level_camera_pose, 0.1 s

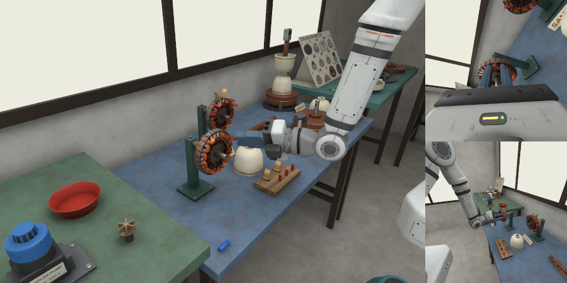R 70 338 653, -90 15 42, 30 90 33, 19. Base. Camera 1267, -1 47 88, 100 2 0
R517585413410515542530590533019 B500500500

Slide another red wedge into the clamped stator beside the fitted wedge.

R524585407412532534543584532019
